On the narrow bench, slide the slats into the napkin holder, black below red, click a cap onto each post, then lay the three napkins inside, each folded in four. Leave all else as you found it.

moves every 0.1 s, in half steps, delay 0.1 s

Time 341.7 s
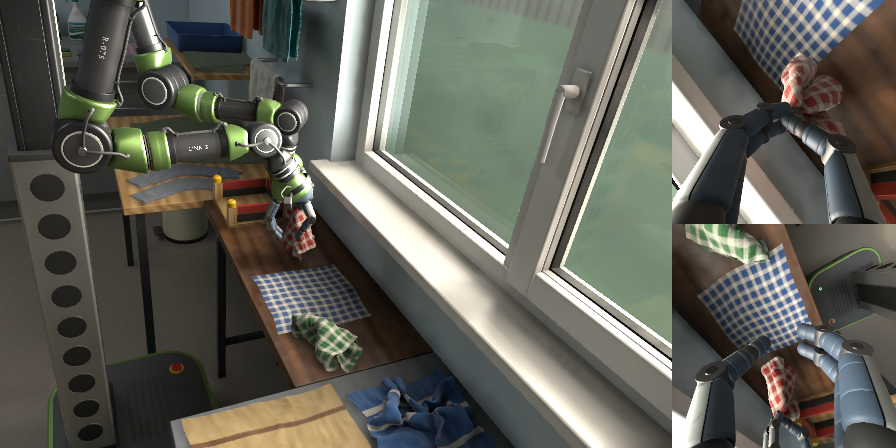C528 R488651520500600500400500496028t500477645i512522647m488522646e391592486 L494658568543587477423549541000t500506643i512499644m488496644e399593592

hold
L502500496
hold
hold
hold
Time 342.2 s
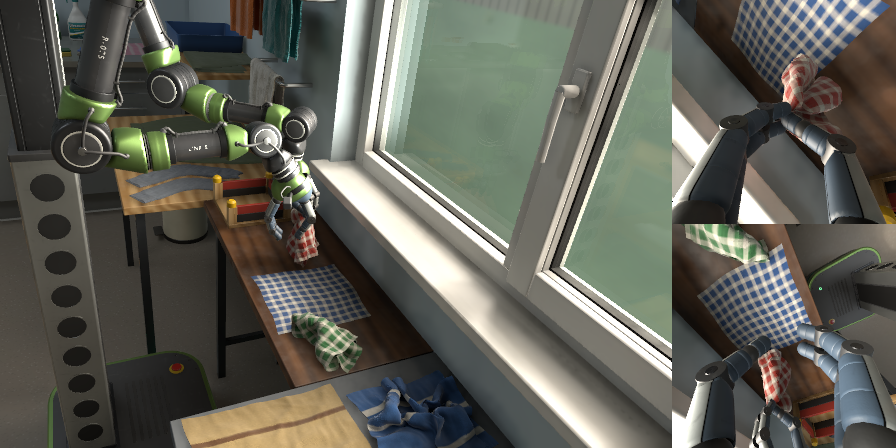C528 R488651520500600500400500496028t500477645i512522647m488522646e391592486 L497660564540589476424547545000t500506643i512499644m488496644e405591590

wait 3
L497508502
L497518502
L494532505499500498500
L489540508
L478540514
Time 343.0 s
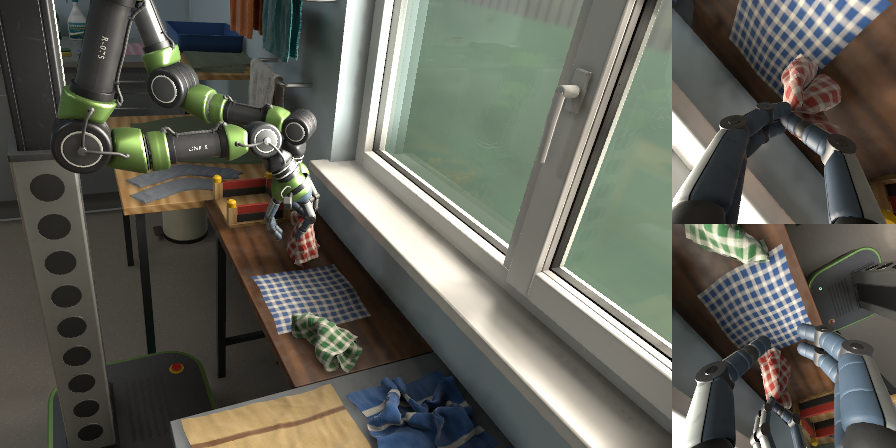C528 R488651520500600500400500496028t500477645i512522647m488522646e391592486 L497662564540588476424547545000t500506643i512499644m488496644e405591590

L467536520499500496500
L458530524
L455526526499500496500
L454524525498500497500
L454524525498500497500
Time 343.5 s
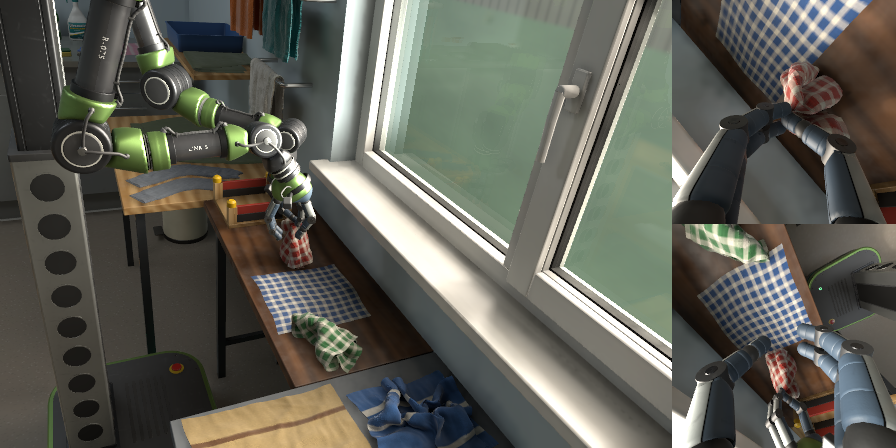C528 R488651520500600500400500496028t500477645i512522647m488522646e391592486 L491669568542587476425549544000t500506643i512499644m488496644e399593592

L455524524498500497500
L455526526498500497500
L455528526498500497500
L455528526
L454528525499500496500
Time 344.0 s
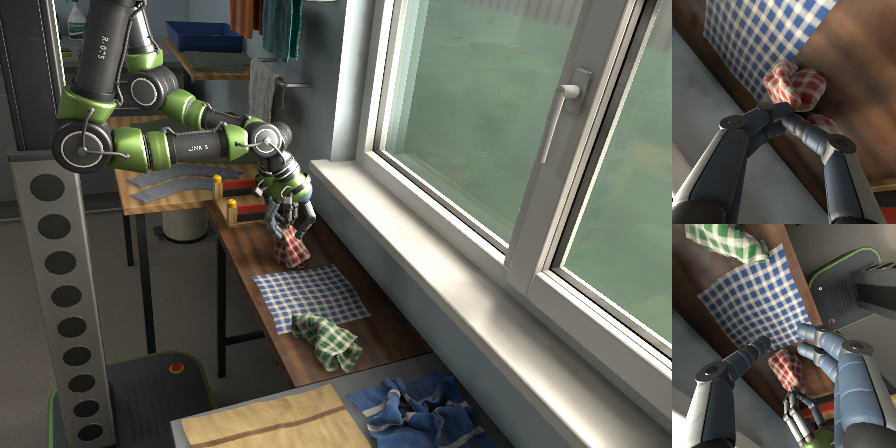C528 R488651520500600500400500496028t500477645i512522647m488522646e391592486 L483674573544586474426551543000t500506643i512499644m488496644e389596595

L456528525499500496500
L456528525499500496500
L456530525498500497500
L456530525498500497500
L458530524498500497500
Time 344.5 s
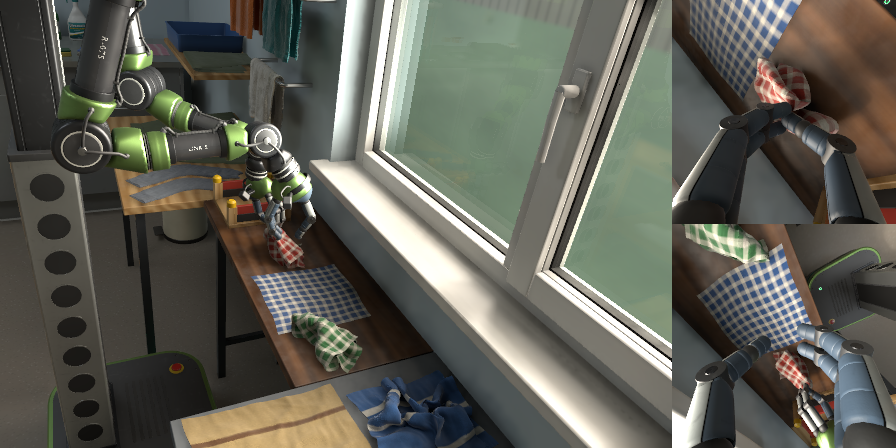C528 R488651520500600500400500496028t500477645i512522647m488522646e391592486 L474680577546585474427553543000t500506643i512499644m488496644e381597597

L456530525499500496500
L458530524
L455530524499500496500
L458530524498500497500
L457532522498500497500
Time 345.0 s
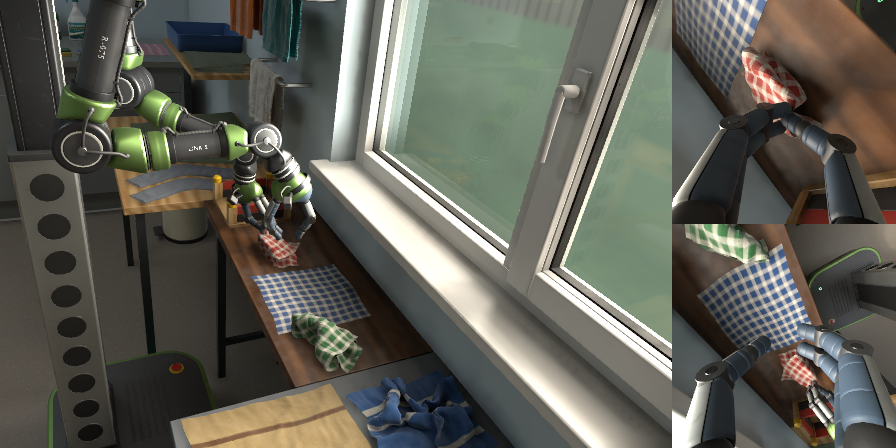C528 R488651520500600500400500496028t500477645i512522647m488522646e391592486 L467686582548583473428555542000t500506643i512499644m488496644e373597598

L460532523
L460532523
L463528520499500498500
L469522516
L477518512499500498500
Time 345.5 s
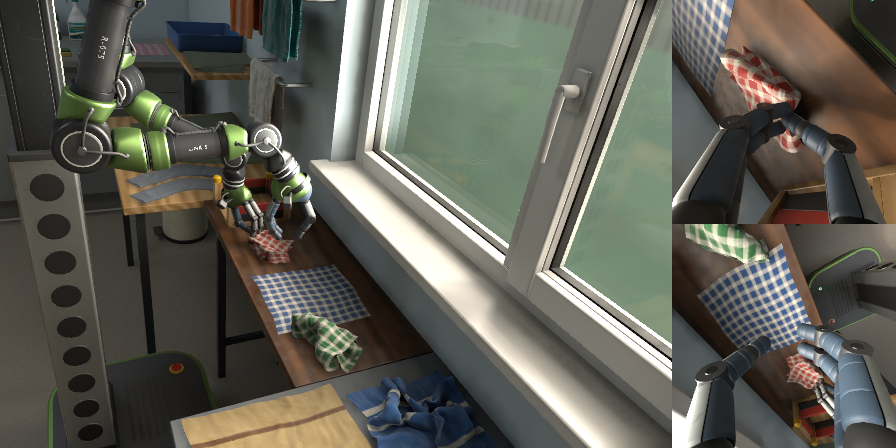C528 R488651520500600500400500496028t500477645i512522647m488522646e391592486 L459692587549582471429557542000t500506643i512499644m488496644e367597598

L486510508
hold
hold
hold
hold
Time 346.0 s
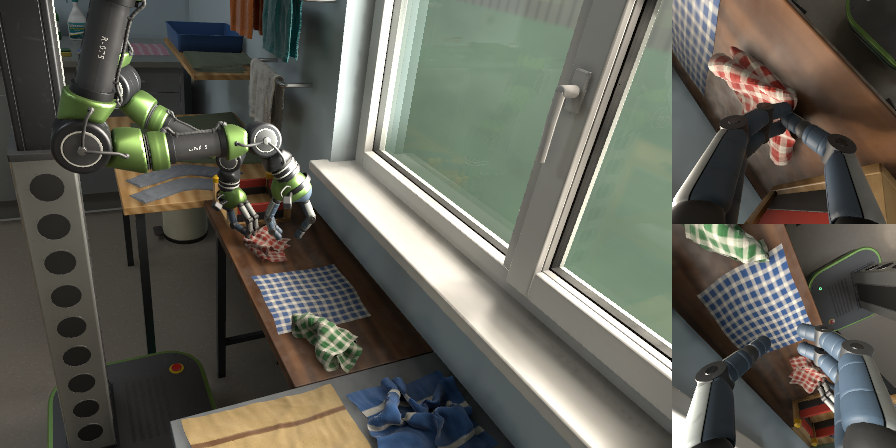C528 R488651520500600500400500496028t500477645i512522647m488522646e391592486 L456695588549582471429557541000t500506643i512499644m488496644e365597598

L496498495t500478486i500517490m500514492
L496498491t500491495i500504497m500503498
L493498488t500507501i500489501m500490502
L492498486t500513502i500483502m500486502
L489498488t500515503i500483502m500485503
L487496490t500510502i500489501m500492501
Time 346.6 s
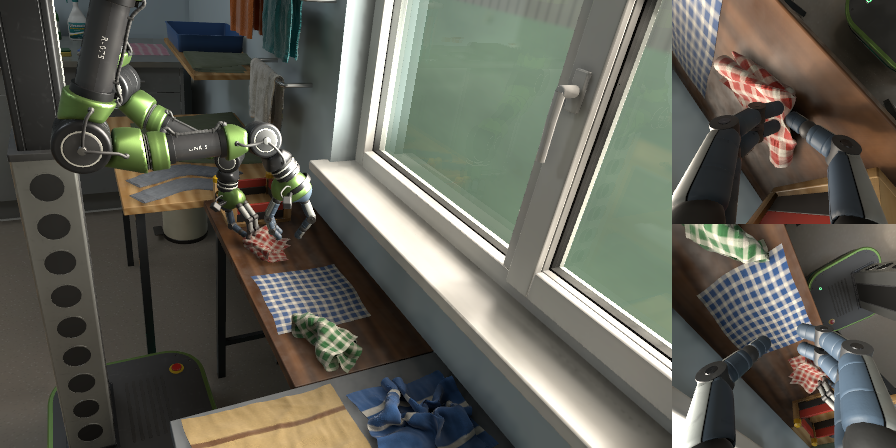C528 R488651520500600500400500496028t500477645i512522647m488522646e391592486 L455695587549582471429557541009t500514644i512488646m488487645e365597598

L483496490t500503501i500496501m500497501
L478496491
L471496492i500501500
L467494492
L461488492
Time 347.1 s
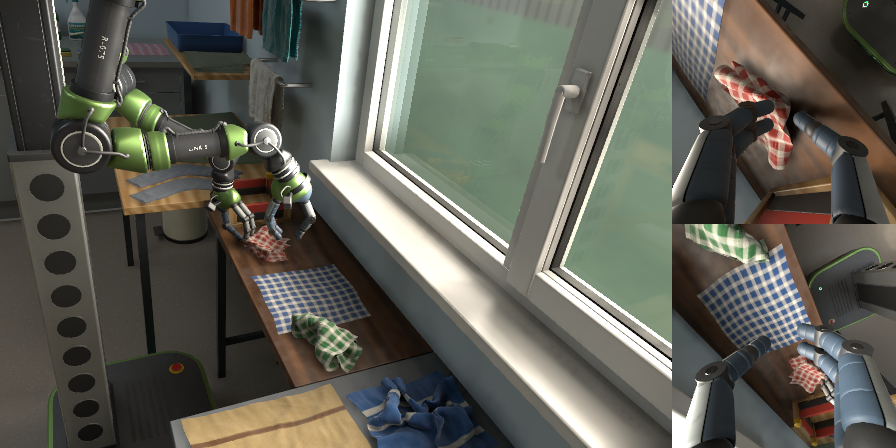C528 R488651520500600500400500496028t500477645i512522647m488522646e391592486 L451694585549582471429557541021t500519646i512481647m488481647e362597599

L461480492
L477458490504506505500
L496436488508512511500
L519422488514518515500
L534418489516520518500
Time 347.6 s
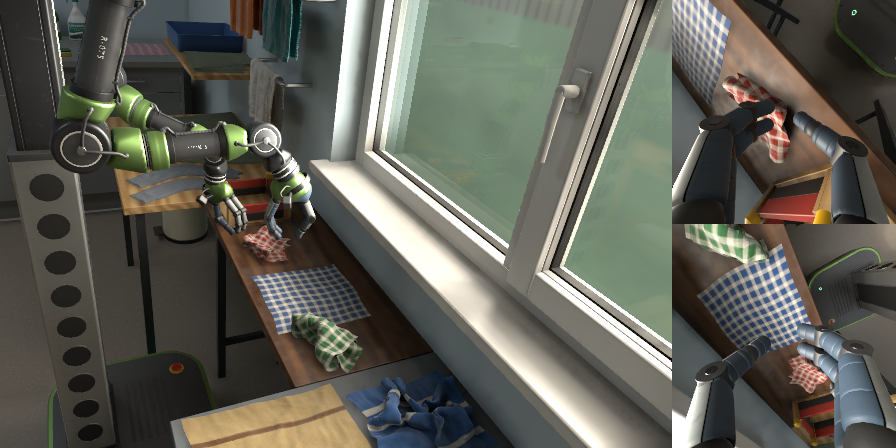C528 R488651520500600500400500496028t500477645i512522647m488522646e391592486 L447687583546584472429554545021t500519646i512482647m488482647e355596600

L549430496520524517500
L563444500524526515500
L569456505526530511500
L572464509526530508500
L569468508525528506500
